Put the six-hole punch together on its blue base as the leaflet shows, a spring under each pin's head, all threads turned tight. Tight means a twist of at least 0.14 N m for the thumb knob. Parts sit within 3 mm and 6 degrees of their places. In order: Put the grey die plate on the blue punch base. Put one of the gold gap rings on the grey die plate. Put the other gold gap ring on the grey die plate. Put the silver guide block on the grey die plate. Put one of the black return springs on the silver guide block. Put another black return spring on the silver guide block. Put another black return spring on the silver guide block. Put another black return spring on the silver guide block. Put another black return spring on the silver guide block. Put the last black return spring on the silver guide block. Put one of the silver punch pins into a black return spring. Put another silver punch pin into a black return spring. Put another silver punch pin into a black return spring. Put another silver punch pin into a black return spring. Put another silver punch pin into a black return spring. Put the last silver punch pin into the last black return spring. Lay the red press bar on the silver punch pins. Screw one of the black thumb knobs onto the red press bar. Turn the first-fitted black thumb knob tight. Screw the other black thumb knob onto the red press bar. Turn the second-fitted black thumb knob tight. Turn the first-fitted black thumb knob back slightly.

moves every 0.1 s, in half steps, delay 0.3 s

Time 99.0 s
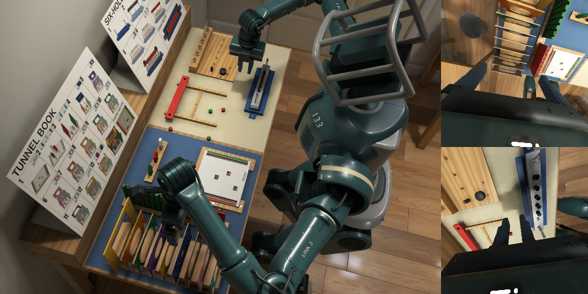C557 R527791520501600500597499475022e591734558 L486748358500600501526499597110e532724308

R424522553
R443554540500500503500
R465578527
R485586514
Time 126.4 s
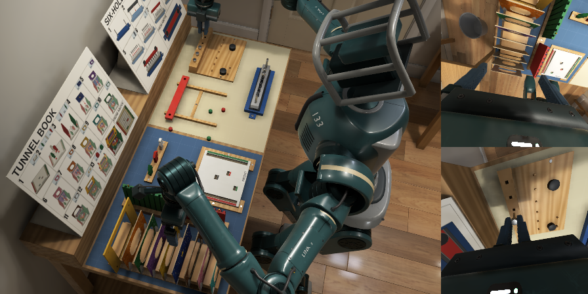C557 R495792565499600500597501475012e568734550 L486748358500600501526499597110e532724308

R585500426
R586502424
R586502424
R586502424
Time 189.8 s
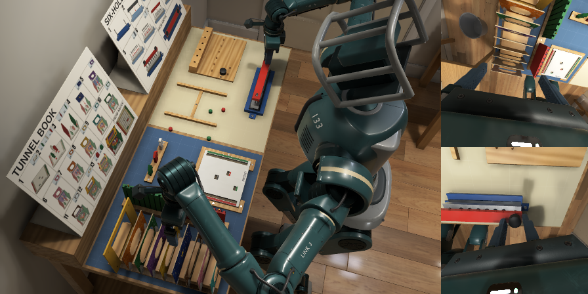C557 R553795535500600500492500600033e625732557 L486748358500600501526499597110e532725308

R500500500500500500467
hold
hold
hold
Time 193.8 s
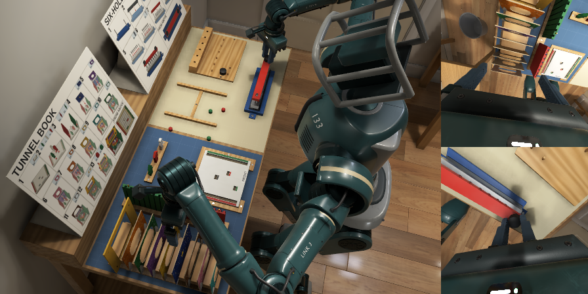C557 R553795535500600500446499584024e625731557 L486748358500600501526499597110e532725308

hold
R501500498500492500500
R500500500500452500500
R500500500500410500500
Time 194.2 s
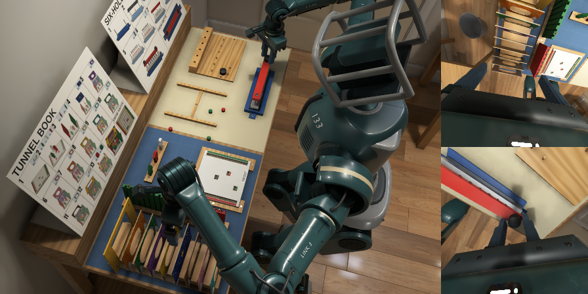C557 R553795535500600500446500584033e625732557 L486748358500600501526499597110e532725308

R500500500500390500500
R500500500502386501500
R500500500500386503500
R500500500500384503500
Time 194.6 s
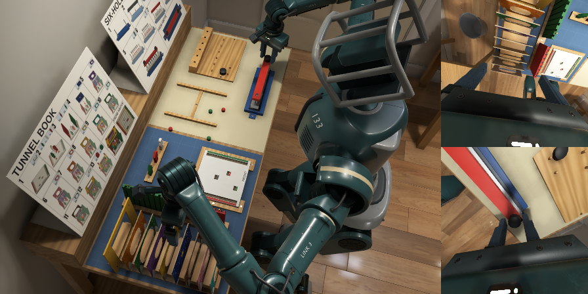C557 R553795535500600500416501554033e625732557 L486748358500600501526499597110e532725308

R500500500502384501500
R500500500502386501500
R500500500502384501500
R500500500502384501500
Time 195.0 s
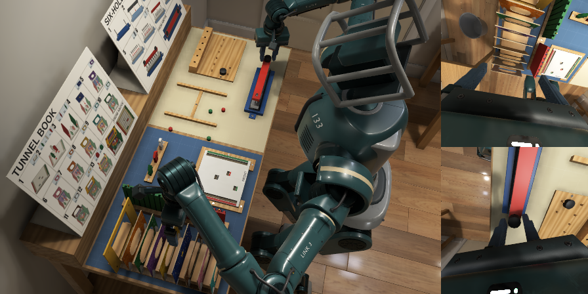C557 R553795535500600499403500474033e625731557 L486748358500600501526499597110e532725308

R500500500502384501500
R500500500500384500500
R500500500500384500500
R500500500499386502500
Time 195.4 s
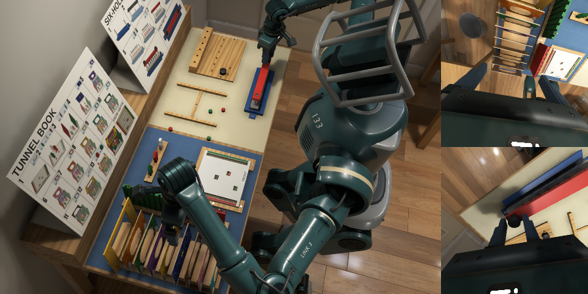C557 R553795535500600500454500411033e625731557 L486748358500600501526499597110e532725308

R500500500500384503500
R500500500502384501500
R500500500502386501500
R500500500502386501500
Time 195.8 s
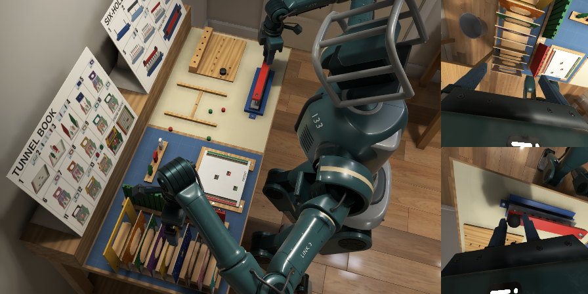C557 R553795535500600499535499406033e625731557 L486748358500600501526499597110e532725308

R500500500502384501500
R500500500500384500500
R500500500500384500500e499506502
R500500500500384500500
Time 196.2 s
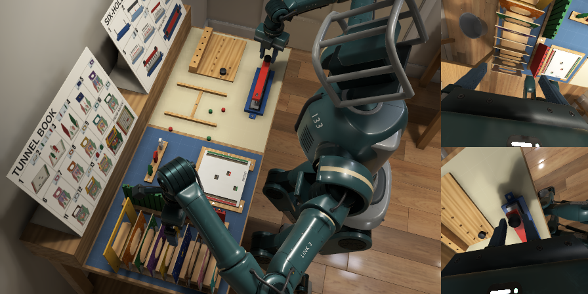C557 R553795535500600500593500463033e625731557 L486748358500600501526499597110e532725308

R500500500500384503500
R500502500502386501500
R500500500502386501500
R500500500500384500500
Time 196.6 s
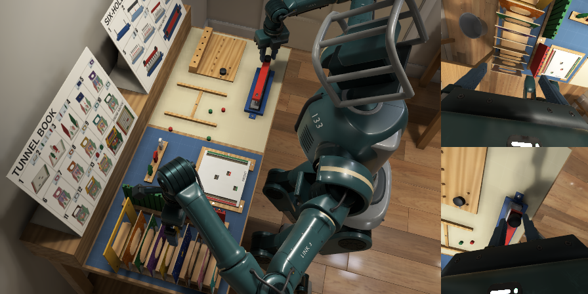C557 R553795535500600500589500545033e625731557 L486748358500600501526499597110e532725308

R500500500500384500500
R500500500502392501500
R500500500502430501500
hold
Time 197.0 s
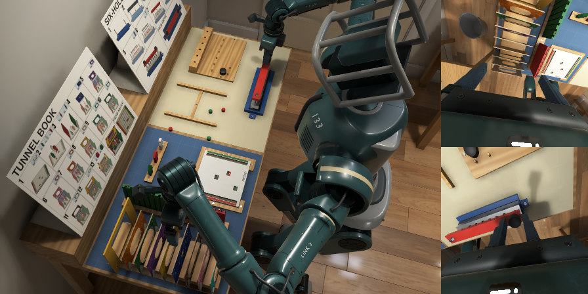C557 R553795535500600500527500596033e625731557 L486748358500600501526499597110e532725308

R500500500500496500500
hold
hold
R500500500500500500467
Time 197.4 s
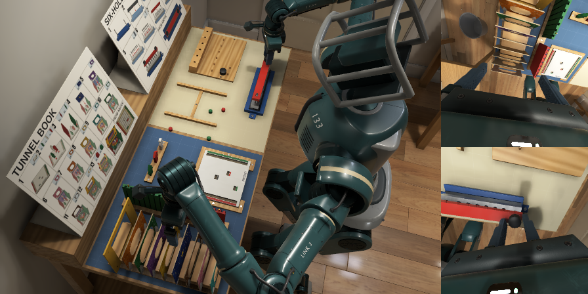C557 R553795535500600500486500599033e625731557 L486748358500600501526499597110e532725308

hold
hold
hold
R501500498498508499500
R501500498498546499500
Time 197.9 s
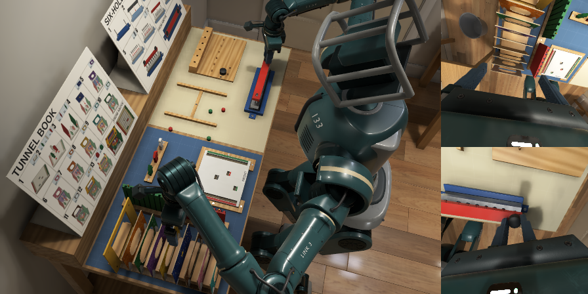C557 R553795535500600500486500599025e625731557 L486748358500600501526499597110e532725308

R501500498498588499500
R501500498498612499500
R501500498498616499500
R501500498498616499500
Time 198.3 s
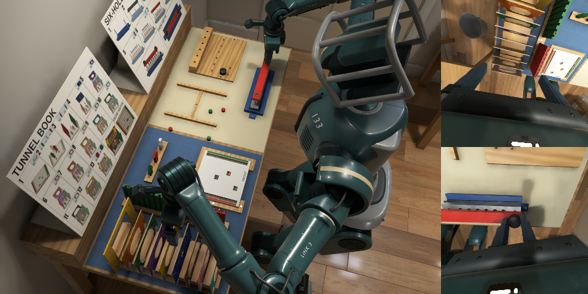C557 R553795535500600500508500600025e625731557 L486748358500600501526499597110e532725308

R501500498496614499500
R500500497496616499500e502506501
R500500497497616500500
R500500497498616499500
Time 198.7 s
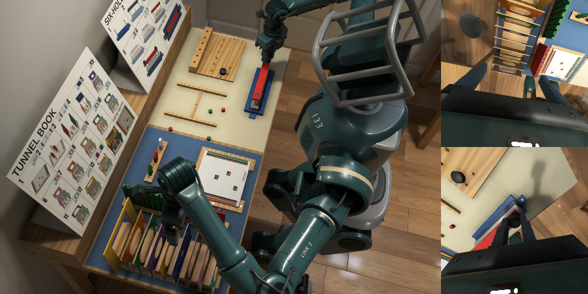C557 R553795535500600501579500561025e625731557 L486748358500600501526499597110e532725308

R500500497498616499500
R500500497498616499500
R500500497498614499500
R500500497498614499500
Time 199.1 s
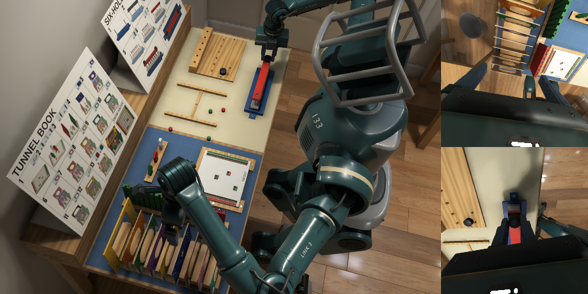C557 R553795535500600500596500472025e625731557 L486748358500600501526499597110e531725308

R498500499497616500500
R498500499496616499500
R498500499496616499500
R498500499498616499500
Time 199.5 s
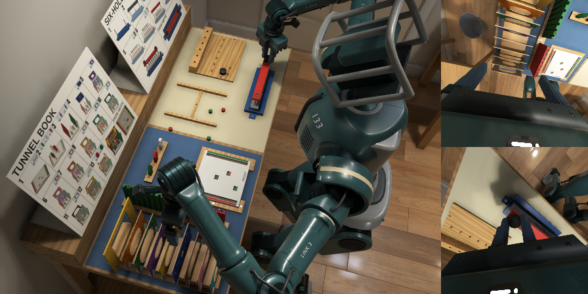C557 R553795535500600501553501415025e625731557 L486748358500600501526499597110e531725308

R498500499498616499500
R498500499498616499500
R498500499497616500500
R498500499497614500500
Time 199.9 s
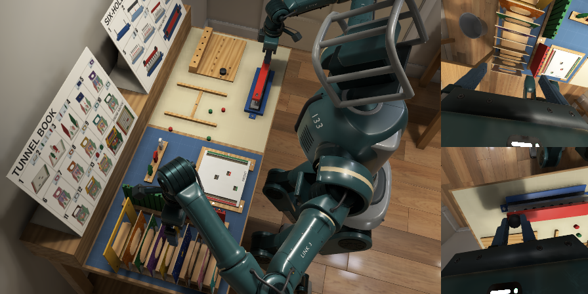C557 R553795535500600500473500404025e625731557 L486748358500600501526499597110e531725308

R498500499497616500500
R498500499497616500500
R498500499497616500500
R500500500498616499500e503504502
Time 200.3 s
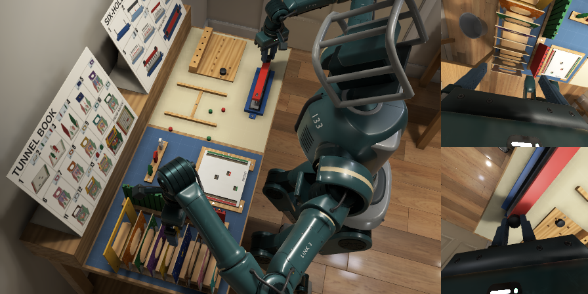C557 R553795535500600500411500455025e625731557 L486748358500600501526499597110e531725308

R500500500498616499500
R500500500498616499500
R500500500498606499500
R500500500498568499500
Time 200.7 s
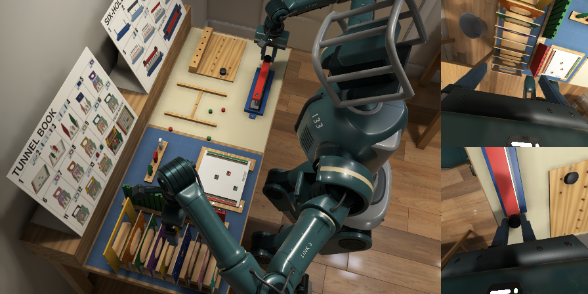C557 R553795535500600500407500537025e625731557 L486747358500600501526499597110e532725308

R500500500498528499500
hold
hold
R500500500498498499510
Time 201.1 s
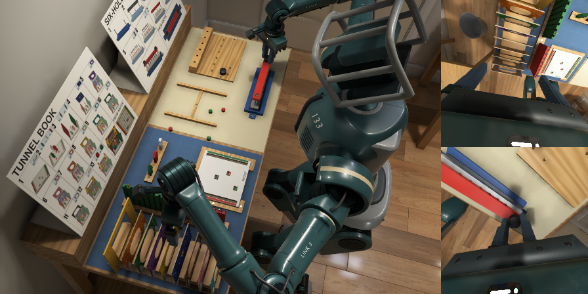C557 R553795535500600501445499584025e625731557 L486748358500600501526499597110e532725308

R500500500498498499508
R500500500498500499500
hold
R500500500500492500500
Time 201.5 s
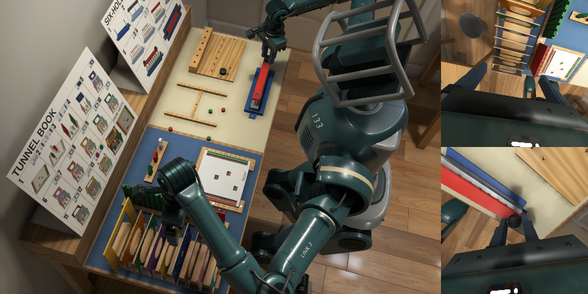C557 R553795535500600500446500584035e625731557 L486748358500600501526499597110e532725308

R500500500500452500500
R501500498500410500500
R500500500500388503500
R500500500500382503500
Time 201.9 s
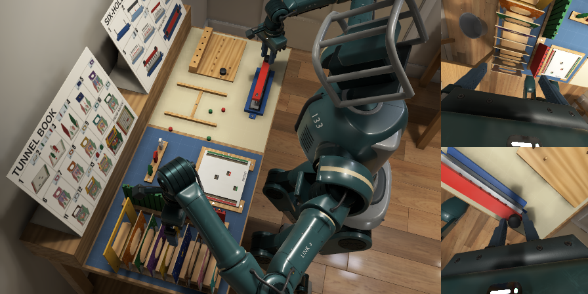C557 R553795535500600500441500581033e625731557 L486748358500600501526499597110e532725308

R500500500502382501500
R500500500502382501500
R500500500502384501500
R500500500502382501500
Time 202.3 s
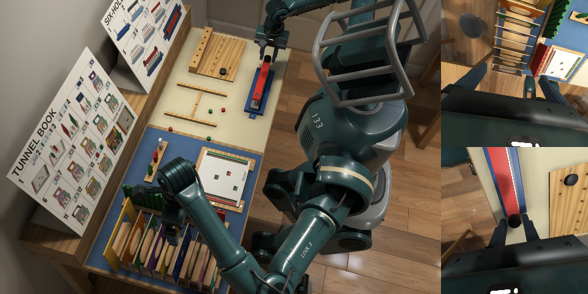C557 R553795535500600500401500514033e625731557 L486748358500600501526499597110e532725308

R500500500502382501500
R500500500502382501500
R500500500500384500500e500508503
R500500500500390500500
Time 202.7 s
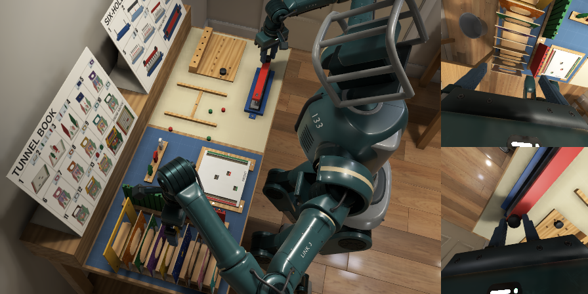C557 R553795535500600500424500435033e625731557 L486748358500600501526499597110e532725308

R499500502500430500500
R500500500500472500500
R500500500
hold
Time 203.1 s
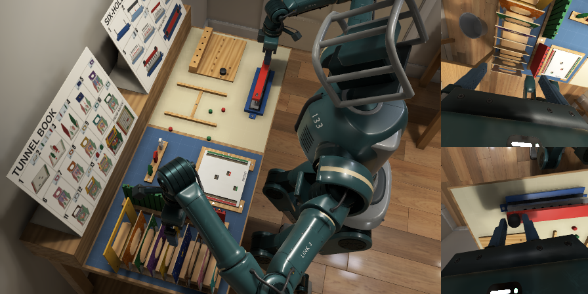C557 R553795535500600500493500400033e625732557 L486748358500600501526499597110e532725308

R500500500500500500467
hold
hold
hold
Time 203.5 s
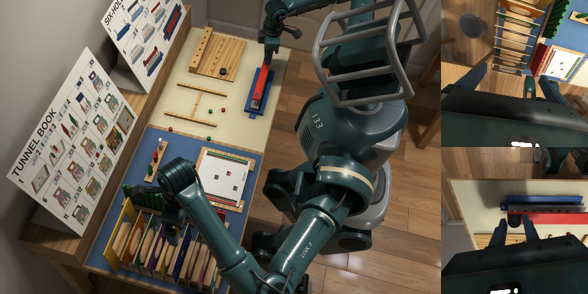C557 R553795535500600500499500400028e625732557 L486748358500600501526499597110e532725308

R500500500500508500500
R500500500500544500500
R500500500500584500500
R500500500500604500500
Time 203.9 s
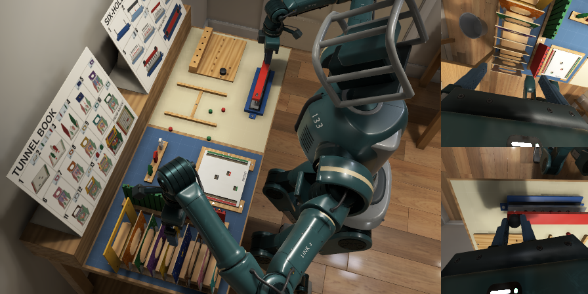C557 R553795535500600500497500400025e625732557 L486748358500600501526499597110e532725308

R500500500498606499500
R500500500498608499500
R500500500498608499500
R500500500498608499500
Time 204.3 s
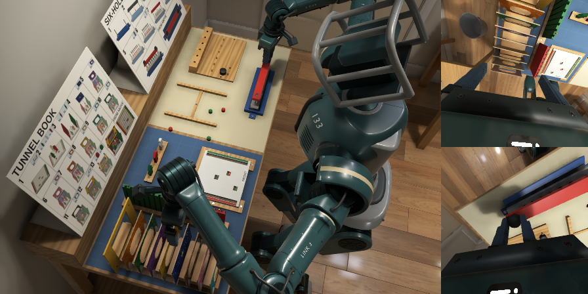C557 R553795535500600500443500418025e625731557 L486748358500600501526499597110e532725308

R500500500498610499500
R500500500498608499500
R500500500498602499500
R500500500498564499500
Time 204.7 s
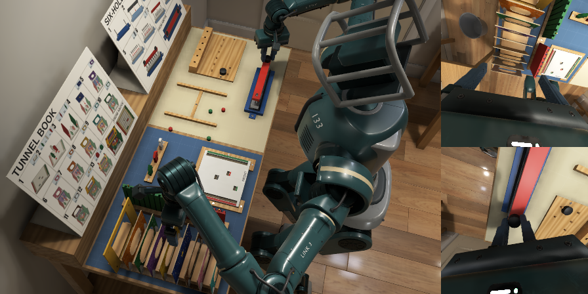C557 R553795535500600500402500481025e625731557 L486748358500600501526499597110e532725308

R500500500498526499500
hold
hold
R500500500498520499500
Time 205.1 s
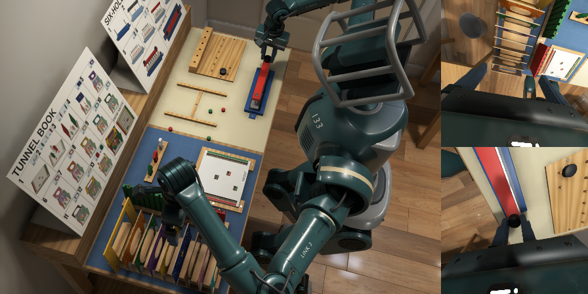C557 R553795535499600500408499538025e625731557 L486748358500600501526499597110e532725308

R500500500498538499500
R500500500500530497500
R500500500500512497500
hold
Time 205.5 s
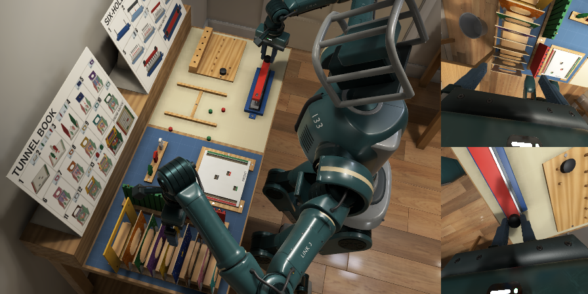C557 R553795535499600500412500547025e625731557 L486748358500600501526499597110e532725308

hold
R500500500498522499500
R500500500498540499500
R500500500498530499500
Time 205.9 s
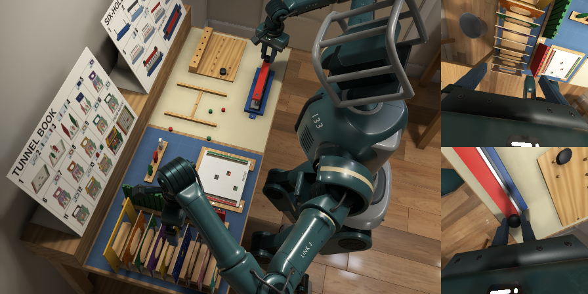C557 R553795535500600500417500556025e625731557 L486748358500600501526499597110e532725308

R500500500498512499500
hold
hold
R500500500498520499500
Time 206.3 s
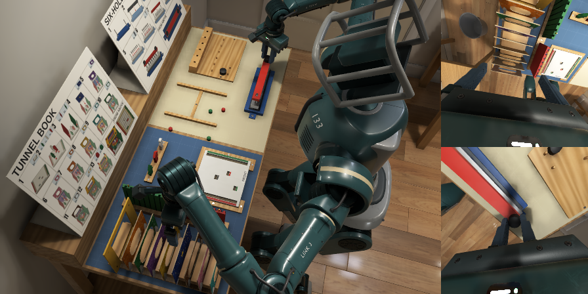C557 R553795535500600500429500570025e625731557 L486748358500600501526499597110e532725308

R500500500498538499500
R500500500498532499500
hold
hold
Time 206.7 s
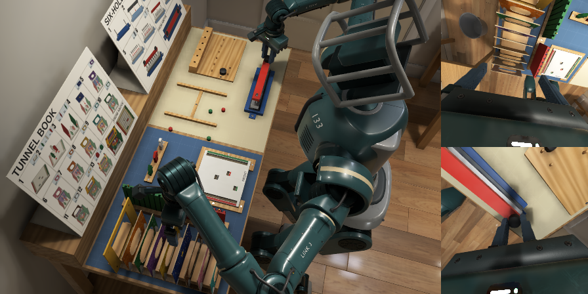C557 R553795535500600500436500577025e625731557 L486748358500600501526499597110e532725308

hold
R500500500498500499510
R500500500498500499508
hold
hold
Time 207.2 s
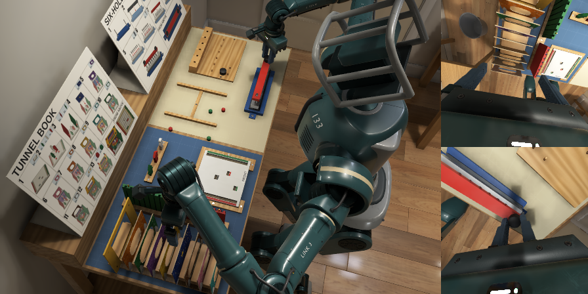C557 R553795535500600500444500583024e625731557 L486748358500600501526499597110e532725308

R498500499500476500500
R498500499502434501500
R500500500502404501500
R502500501500394500500
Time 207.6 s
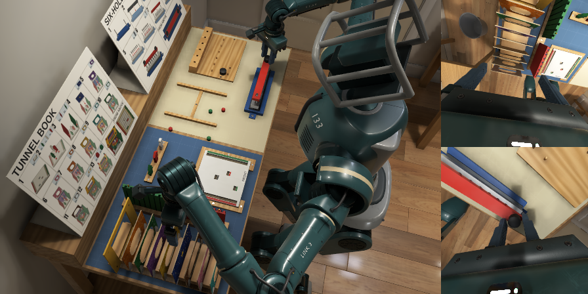C557 R553795535500600500444500583032e625731557 L486748358500600501526499597110e532725308

R500500500500392500500
R500500500502392501500e503506502
R500500500500390503500
R500500500500390503500
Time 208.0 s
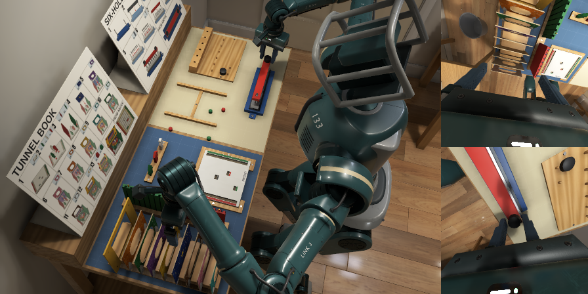C557 R553795535500600500407500537033e625731557 L486748358500600501526499597110e532725308

R501500498502392501500
R500500500502392501500
R500500500502390501500
R500500500500392500500
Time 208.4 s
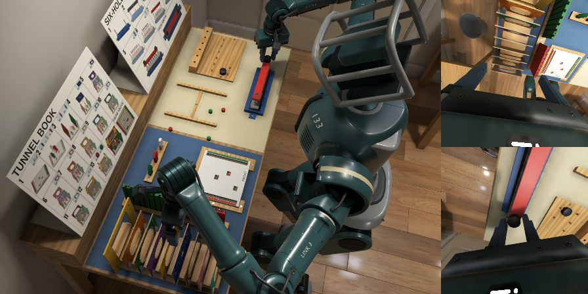C557 R553795535500600499408500461033e625731557 L486748358500600501526499597110e532725308

R500500500500416500500
R500500500500458500500
hold
R500500500500498500500
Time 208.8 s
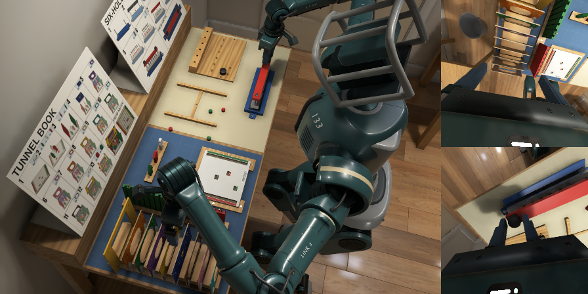C557 R553795535500600500463500407033e625731557 L486748358500600501526499597110e532725308

hold
hold
R500500500500502500467
hold
